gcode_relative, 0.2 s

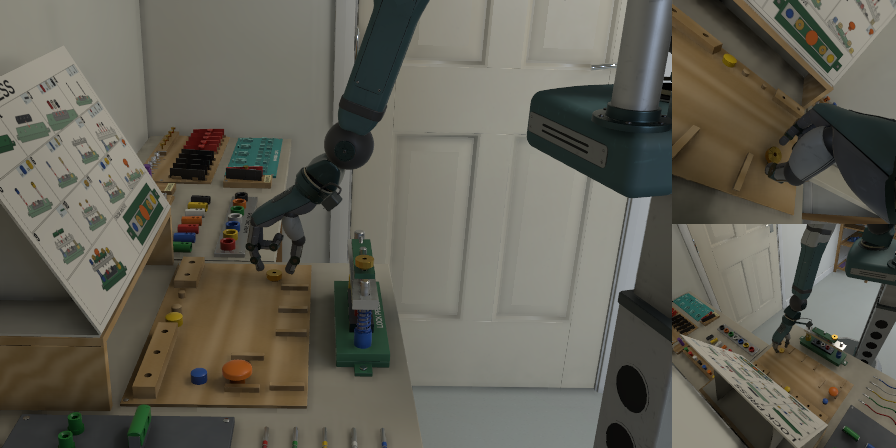R 312 520 28, 0 0 -100, 46 89 0, 20, tips 15 22 124, 15 72 126, 6 43 74. Base. Camera -808 759 558, 89 -27 -37, -28 -96 3

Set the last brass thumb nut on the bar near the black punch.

G91 G1 X0.2 Y-0.2 Z-9.0 A0.0 B0.0 C0.0 S20.6
